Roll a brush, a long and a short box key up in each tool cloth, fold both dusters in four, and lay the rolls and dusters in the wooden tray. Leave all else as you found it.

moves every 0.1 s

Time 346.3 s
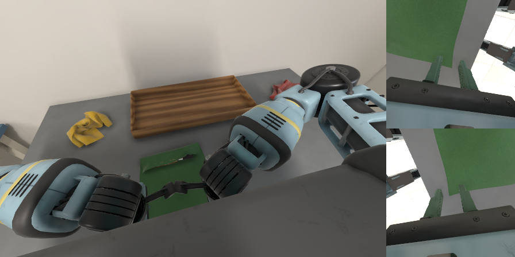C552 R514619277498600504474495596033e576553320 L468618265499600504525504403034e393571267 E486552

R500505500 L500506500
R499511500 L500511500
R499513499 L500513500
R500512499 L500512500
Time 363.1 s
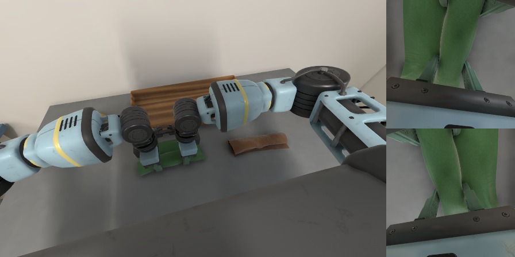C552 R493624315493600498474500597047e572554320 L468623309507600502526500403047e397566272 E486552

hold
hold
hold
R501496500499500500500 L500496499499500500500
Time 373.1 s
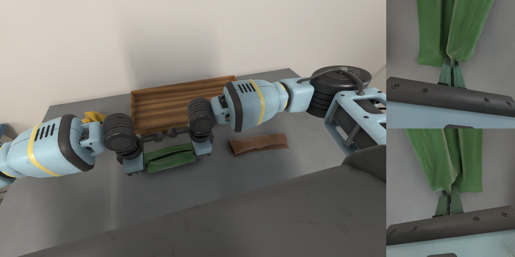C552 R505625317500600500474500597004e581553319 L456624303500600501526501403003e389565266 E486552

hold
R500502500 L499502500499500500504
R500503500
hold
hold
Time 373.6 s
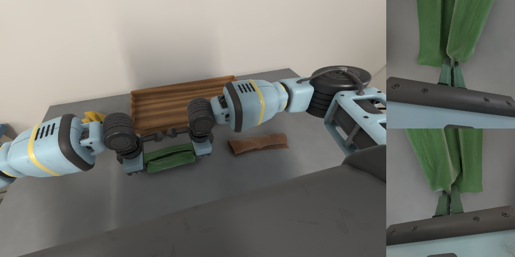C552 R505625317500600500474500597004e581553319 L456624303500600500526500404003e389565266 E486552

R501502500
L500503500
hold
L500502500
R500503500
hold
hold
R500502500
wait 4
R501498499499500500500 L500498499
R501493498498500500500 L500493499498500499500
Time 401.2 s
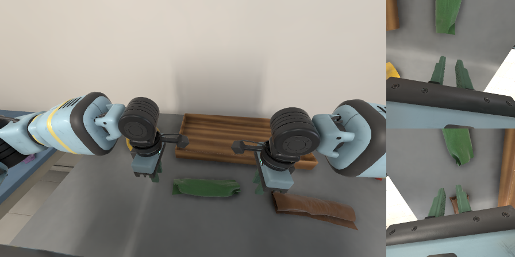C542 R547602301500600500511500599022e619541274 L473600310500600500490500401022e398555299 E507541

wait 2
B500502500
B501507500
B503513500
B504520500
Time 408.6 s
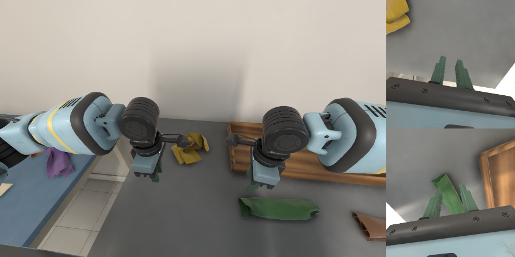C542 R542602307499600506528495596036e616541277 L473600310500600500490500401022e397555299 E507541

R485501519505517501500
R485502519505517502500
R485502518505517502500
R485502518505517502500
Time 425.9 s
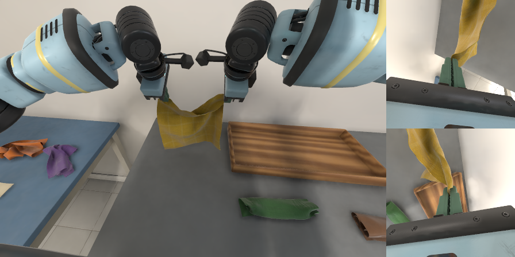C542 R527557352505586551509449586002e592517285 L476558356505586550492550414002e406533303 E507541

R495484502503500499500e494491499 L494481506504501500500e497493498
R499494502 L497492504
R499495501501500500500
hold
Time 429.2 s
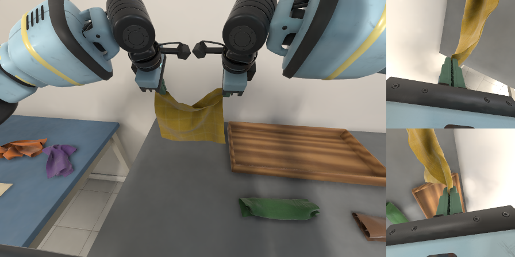C542 R526554352505585552509448585002e590514284 L475554357505585552491552415002e405531301 E507541

R501507502504500500500 L495506503
R501511504506500499500 L492509506
R501512505507500499500 L490511507
R500513506507501500500 L490513507
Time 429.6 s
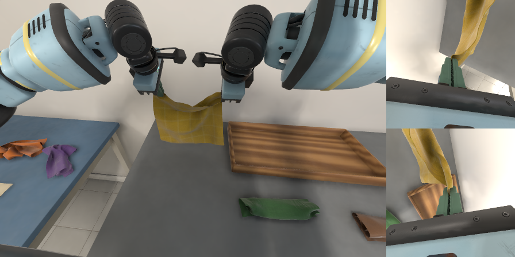C542 R526558353506581559508441580002e591516285 L472557359505585552491552415002e402533301 E507541

R501514506507501500500 L490513507501501500500
R501514505508500499500 L490512507
R501513505508500499500 L490512507
R500510504506500499500 L492510505
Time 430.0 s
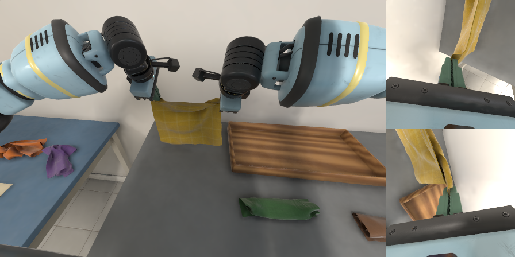C542 R527564356507573568508432573002e593519286 L468563362506585553490553416002e399537300 E507541

R500508503504500499500 L494507504
L497504502
hold
hold
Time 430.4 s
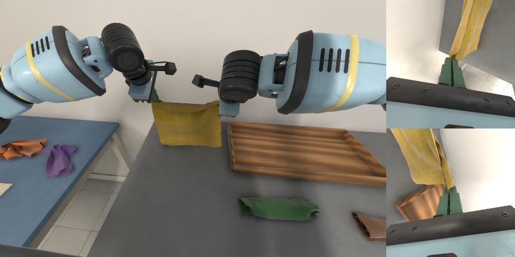C542 R527566356508571570507429570002e593521286 L466565363506585553491553416002e398538299 E507541

hold
hold
hold
hold
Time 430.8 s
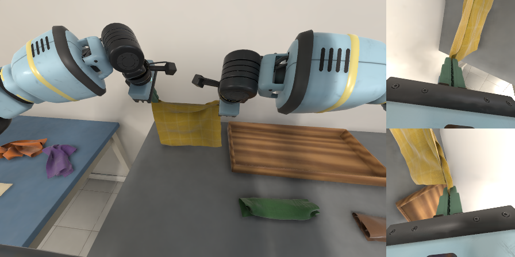C542 R527566356508571570507429570002e593521286 L466565363506585553491553416002e398538299 E507541

hold
hold
hold
hold
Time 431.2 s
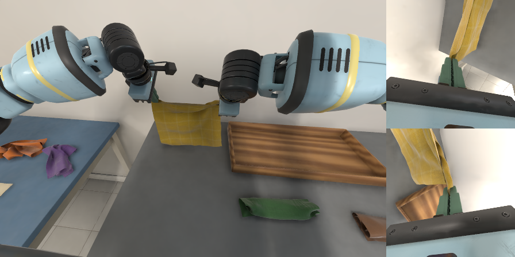C542 R527566356508571570507429570002e593521286 L466565363506585553491553416002e398538299 E507541

hold
R499508486498500501500e503498498 L498507486498500500500
R497517472497500501500 L497515472495500500500
R496519466496500500500 L496518467493500501500
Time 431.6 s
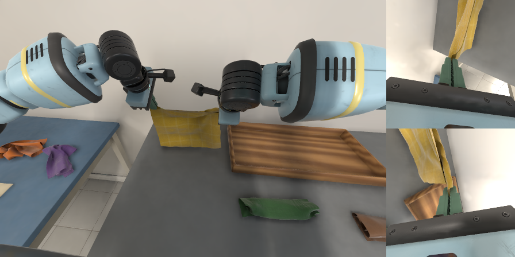C542 R526571349507573568508431572002e594521286 L465569355506587549491549413002e395539298 E507541

R497520467495500500500 L496518467493500501500
R496520468495500500500 L496518467493500501500e490503494
R496520468495500500500 L496518467493500501500
R496519467495501501500e500503501 L496517467493500501500
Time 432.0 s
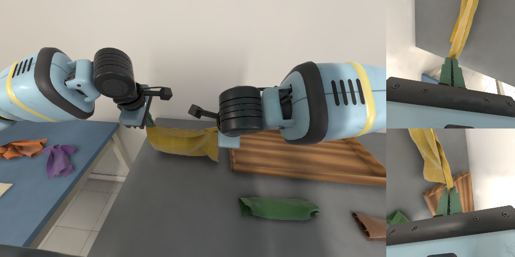C542 R524579334507577563508437577002e595523286 L464577341504592540490540409002e391541295 E507541

R496520467494501501500e500502501 L496518467493500500500
R496521468494500500500 L496520468493500501500
R496522468493500500500 L496521469493500501500
R497521468493500501500 L496521469492500501500
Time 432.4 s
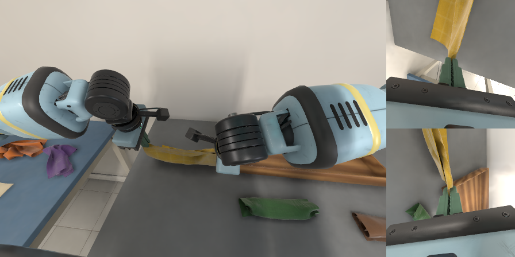C542 R522589320506583555509444583002e595525287 L462586327504595530490530405002e387545293 E507541

R497521468493500501500 L496521468492500501500
R497521468493500501500 L496521467493500501500
R496521469493500501500 L496521468493500501500
R496521468493500501500e494509505 L496522468492500501500e495506496
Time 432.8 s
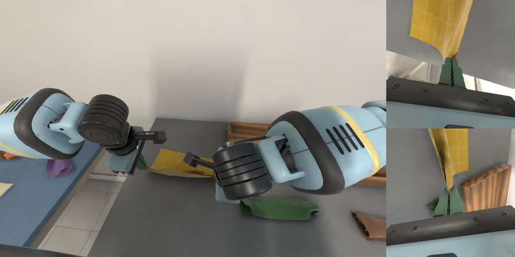C542 R521598306505588547510453588002e593531289 L461596313502598520490520403002e384549291 E507541

R497520470493500500500 L496520471492500501500
R498512482 L497511482
R500504495 L499503494
hold
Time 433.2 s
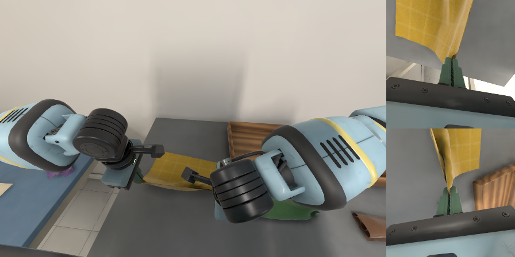C542 R520602299505590543510457590002e591533290 L460600306502599514490514402002e383550289 E507541

R500500500
hold
hold
hold
R500500500499500500500 L500500496498500500500
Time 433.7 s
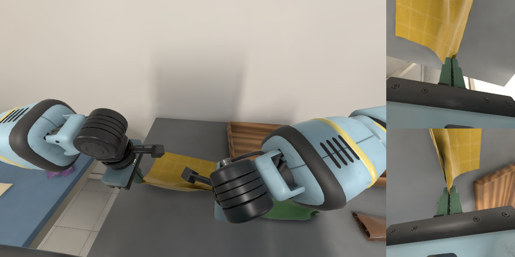C542 R520602299505590543510457590002e591533290 L460600306502599514490514402002e383550289 E507541

R500500499 L499501492495500501500
R499501497 L498501487493500501500
R499501496499499500500 L498501484491500501500
R498501496 L498502482491500502500
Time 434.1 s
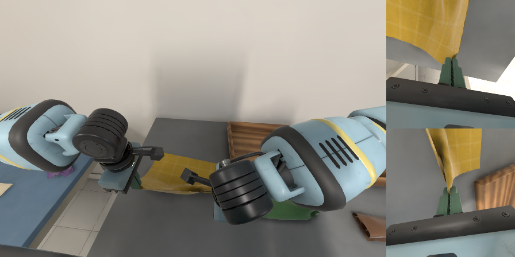C542 R520602298504591541510458590002e591533290 L459600301501600505490505401002e383551289 E507541

R498501496499500500500 L498502483491500502500
R499501497 L498501486492501501500
R499500498499500500500 L499500490494500500500
hold
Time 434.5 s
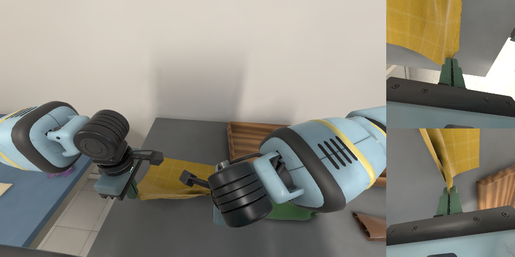C542 R519602297504591540510459591002e590533290 L459600294500600493489493401002e383551290 E507541

L500500499499500501500
hold
hold
hold
hold
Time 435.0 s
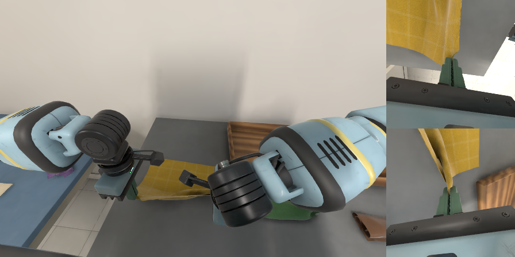C542 R519602297504591540510460591002e590533290 L459600294499600492489492401002e384551290 E507541

R501500503501499500500 L500500505500499500500
R501500507503498500500 L500500512500497500500
R501500512505497500500 L501500520500495500500
R502500515506497500500 L502499525501494500500
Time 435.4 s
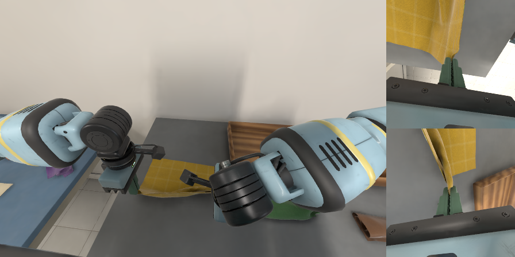C542 R519602300503590544507456589002e591533290 L459600299499600492493492401002e384552290 E507541

R502501517507496500500 L502500527501494500500
R502502518507496500500 L502501527501493499500
R502504519506496500500 L502503526500493499500e505498504
R502505519506495500500 L502504526500493500500
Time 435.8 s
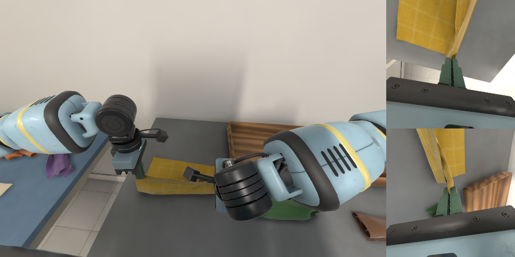C542 R520603308500585553502447585002e593534289 L460601311501600493503493400002e386551292 E507541

R502506519506495500500e505501498 L502506526500493501500
R502507520506496500500 L502508525500494500500
R502508521505495500500 L502510525500494500500
R502509521505495500500 L502511524500493500500
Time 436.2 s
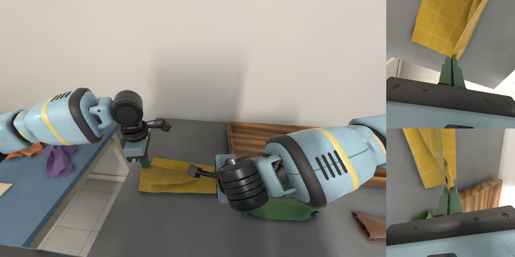C542 R521606317496580560496440580002e596536288 L461604322501600492513492401002e390553295 E507541

R502509521506495500500 L502512524500493500500
R502511520505495500500 L502514523500493500500
R502513520505495501500 L501516521500492500500
R502515520504496501500 L501517520500492500500
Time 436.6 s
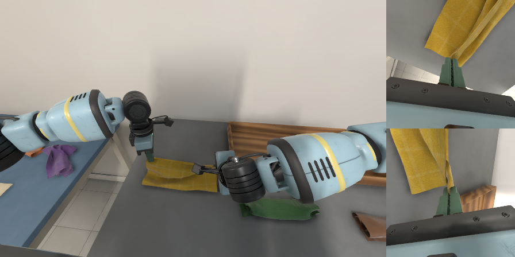C542 R522611326491575565490434575002e598540288 L461610332502600492524492403002e394556297 E507541

R502516520504495501500e503509499 L502518520500492500500
R502516518504495501500 L502518519500492500500
R501512514503496501500 L501515515500493500500
R501509510502498500500 L501510510501495500500
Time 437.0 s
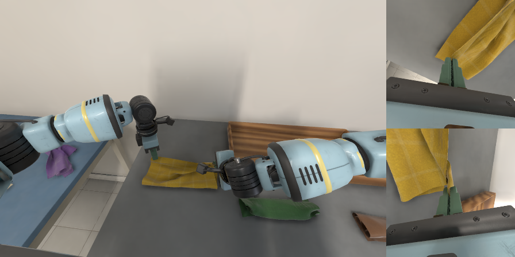C542 R522618333486572568486430570002e599545287 L462618340503600491535491407002e399559299 E507541

R501505506502499500500 L500505505
hold
hold
L500500500
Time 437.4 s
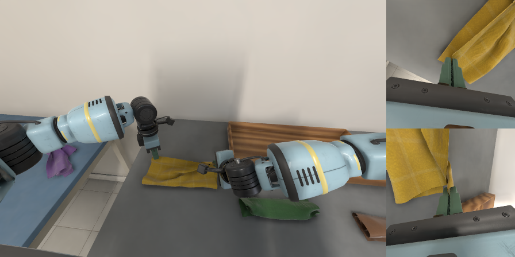C542 R523619335485571569486429569002e599546287 L462619342503600493537492407002e399560299 E507541

R500499499499500500500 L500500499
R499496495496501499500 L500496495500502500500
R499491490493503499500 L499490490500505500500
R498486483489505498500 L498483484499507500500
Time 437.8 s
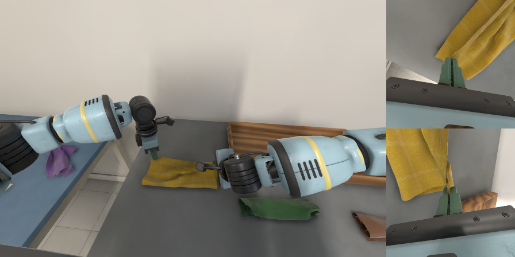C542 R522617332488576564487435575002e599543287 L462616338503600492532492406002e398559299 E507541

R497483478486505497500 L498480479499509500500e490488496
R497482477484506497500 L497479477500510500500
R497483476483506498500 L497479476499511500500
R497485476483506499500 L497482476498511500500
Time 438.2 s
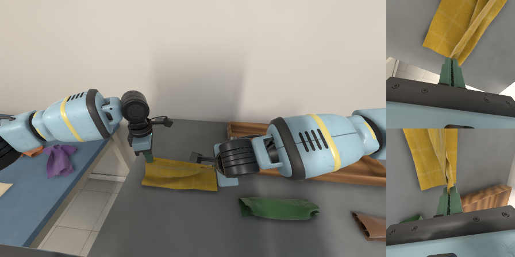C542 R521609322496589545493455589002e596535288 L461607328502600491517491402002e393555297 E507541

R498487477484507499500 L498485478498510500500
R498490477484507499500e496489500 L497488478498509501500
R497491477483506500500 L497490478498510500500
R497492477483506501500 L497491478498510500500
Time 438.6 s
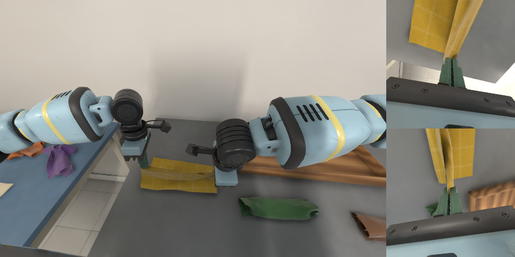C542 R520605312499598522502478598002e594530288 L460602319500599489502489401002e390553295 E507541

R497494476484506501500 L497492478498509500500
R498495476484506500500 L498494478498509500500
R498497475483506500500 L497498478497509500500
R497501475483506502500 L497502477497508500500
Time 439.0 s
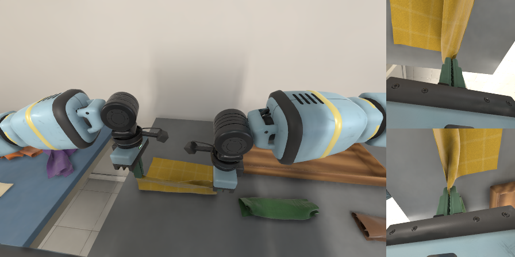C542 R519603301499600497511503599002e594532289 L458601309498599486489486402002e387552293 E507541

R497503475484506503500 L497505476497506501500
R498505474484505503500e504511500 L497507475497505501500e495501497
R497507474483505503500e503513501 L497509475497506500500e495501496
R497509475483505503500e504517500 L497511476497506500500
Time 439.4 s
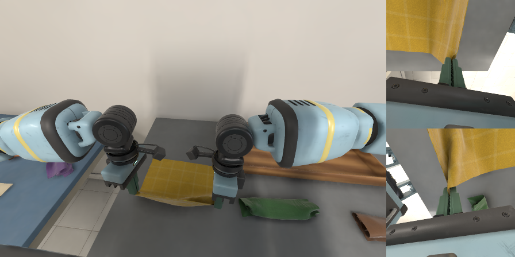C542 R518605289494596473519528594002e595537289 L457604298496598482480482404002e385553291 E507541

R497510475484505503500 L497513477497505501500
R497513475484505503500 L497517477497504501500
R498517475484504504500 L497519478496504501500
R497519475484503504500 L497522479496504501500
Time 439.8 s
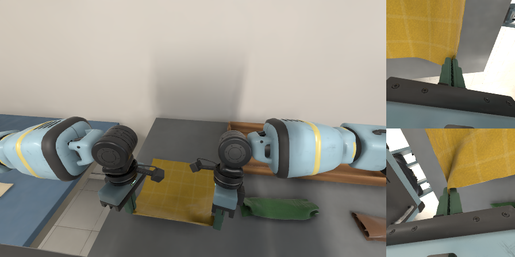C542 R517612278486586451522551583002e597547288 L456612288494597477475476406002e384557290 E507541

R497521476485503504500 L498524479496503501500
R497522477485503504500 L497525480496503501500
R498522478486502505500e504527495 L497524481496503501500
R499518482488502504500 L498520484497502501500
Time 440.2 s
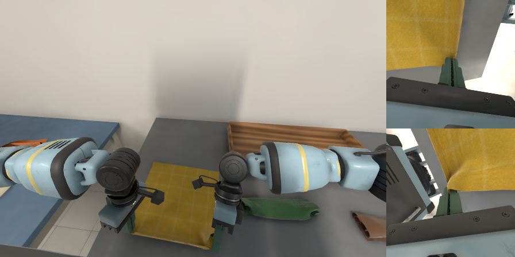C542 R515621268479572434521569569002e599560286 L455622279491596472471470409002e384563288 E507541

R499512487492502502500 L499514489498501501500
R499506493496501501500 L499507494
hold
L500500500
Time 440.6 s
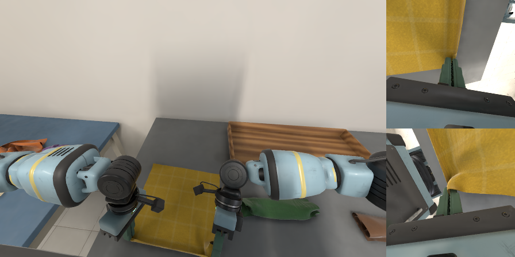C542 R515624265477568431521573565002e600564285 L455625277491595471471469409002e384566288 E507541

hold
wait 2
R500500500500500500522
hold
hold
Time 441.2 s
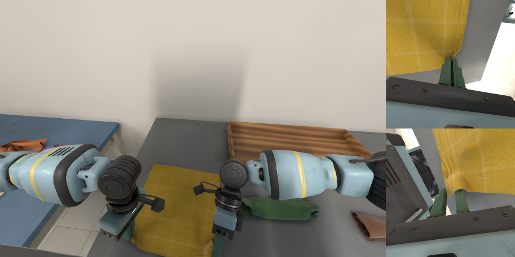C542 R515624265477568431521573565024e600564285 L455625277490595471471469409002e384566288 E507541

hold
hold
hold
hold
hold
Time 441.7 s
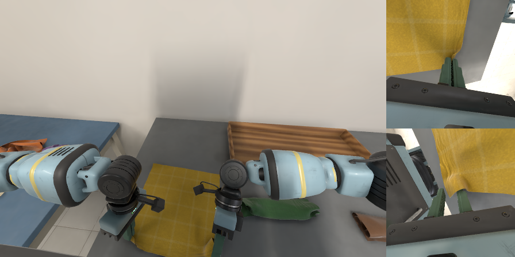C542 R515624265477568431521573565024e600564285 L455625277490595471471469409002e384566288 E507541

R505499500501500500512
R510499499502500499500
R514497498504499499500
R515496497506498499500
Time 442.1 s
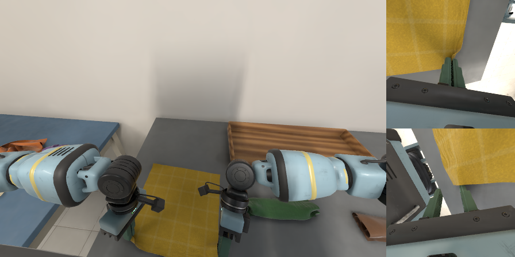C542 R520623265478572434521570568036e603563284 L455625277490595471471469409002e384566288 E507541

R512495498509494498500
R507496498512491497500
R503495498513490497500e492480507
R501494498513490498500 L500500500500501500500
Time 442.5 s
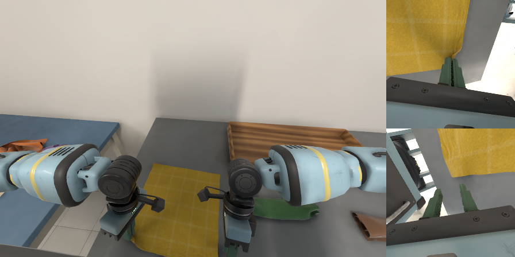C542 R523621264489583445514556582036e603556285 L455625277490595471471469409002e384566288 E507541

R501493498513489498500 L500500500
R501495497513489497500
R499496498514490498500
R497497499513490500500
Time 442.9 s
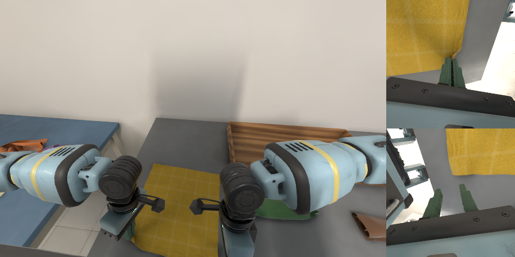C542 R522619263499593463501537593036e598549288 L455625277490595471470469410002e385566288 E507541

R496498499513489501500
R495500499513488501500
R494501499512489501500
R493501500512489502500e484490506
